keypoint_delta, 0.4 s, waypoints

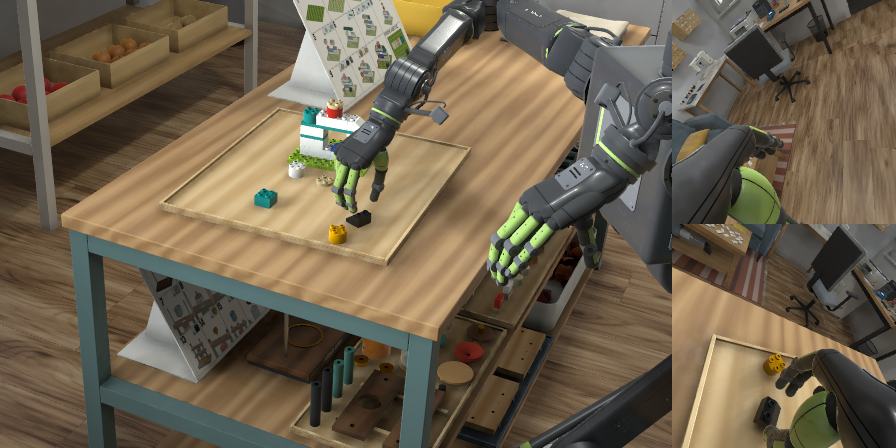R 84 856 1630, 0 100 0, -75 0 -66, 41, tips 15 19 124, 24 75 125, 6 75 125, -10 40 66, -21 39 59. L 269 619 1040, 0 100 0, 98 0 19, 96, tips 15 12 123, 21 -106 124, 4 -106 125, -13 -107 122, -28 -104 102. Base. Camera 912, 2 49 87, 100 -4 0

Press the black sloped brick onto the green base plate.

R499510500495501499504501502t500500500i500501500m500500500r500500500l499500500 L500500500500500500500500500 B500500500
